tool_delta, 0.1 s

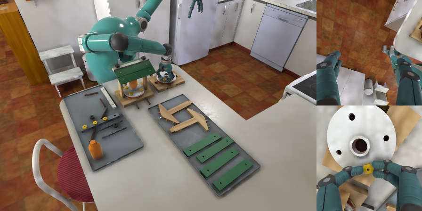R 44 823 1113, -1 100 5, 88 3 -47, 18, tips 0 -21 129, 12 13 130, -12 14 129. L 272 534 1555, 0 100 0, -64 0 -77, 126, tips 0 75 145, 12 -74 147, -12 -74 147. Base. Camera 874, 0 69 72, 100 0 0

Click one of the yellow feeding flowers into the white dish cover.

R500499499500500500504t500497500i500503500m500503500 L500500499500500500500 B500500500
